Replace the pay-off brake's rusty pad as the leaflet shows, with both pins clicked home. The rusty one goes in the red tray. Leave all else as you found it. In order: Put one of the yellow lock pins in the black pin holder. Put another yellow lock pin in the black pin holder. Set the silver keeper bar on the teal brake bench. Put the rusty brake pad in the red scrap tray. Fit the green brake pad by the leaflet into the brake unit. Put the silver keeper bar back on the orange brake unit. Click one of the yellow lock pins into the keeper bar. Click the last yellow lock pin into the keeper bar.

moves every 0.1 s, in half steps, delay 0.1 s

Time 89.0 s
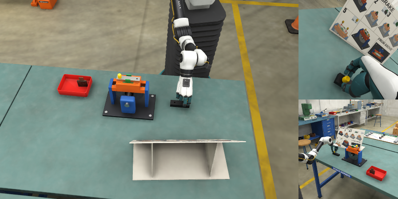C552 R553759451500600500492500400021t515529625i524566625m507565625r490540566l479539559e554734552

Rt500505500i500495500m500495500
Rt500505500i500495500m500495500
Rt500500499i500495500m500499500
Rt500505498i500498499m500498499
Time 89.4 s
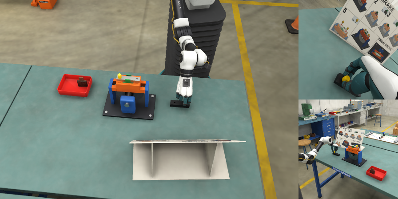C552 R553758451500600500492500400012t515533625i524560626m507560626r490540566l479539559e554733552

Rt501514496i499496498m499495497r500501498l500501499
Rt502520493i498493497m499491496r500500497l501500497
Rt501515495i499494498m499493497l501500497
R500486502i499493498r500500497l501500497
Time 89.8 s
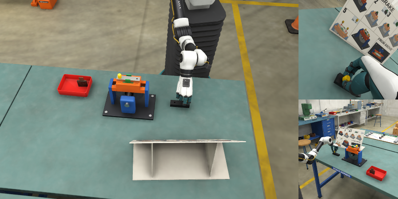C552 R553759451500600500492500400009t516535624i524560625m506560625r490540563l479539557e554734552

R502468502m500492497r500500497
R498450502t501514495i498492497l500500498
R491440504t501515495r500500497l500500498
R468434504l500500498
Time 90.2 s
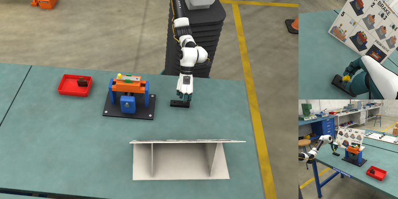C552 R552752451500600500492500400009t516535624i524559625m506560625r491540560l479539554e554732550

R440430506t501516495r499501497l500501498
R420428506m500492496
R416430506t501517494l500501499
R414428507i499492497r500501499l500501499
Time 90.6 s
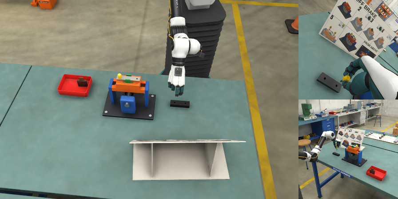C552 R539738452500600500492500400009t516535624i523560625m506560625r490541557l479540552e547728546

R416428508
R416426506t501518494i499491497m499491496r500501499l500501499
R416428506r500501499
R416428506t501518493i498491497r500502499
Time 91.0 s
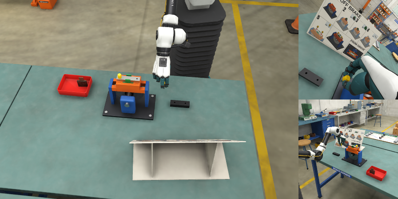C552 R521724452500600500492500400009t516535624i524559625m506560625r490542556l478541551e534722542

R416428508t501518493
R416426508500502500500t501519493m500490496
R416428508
R422440507
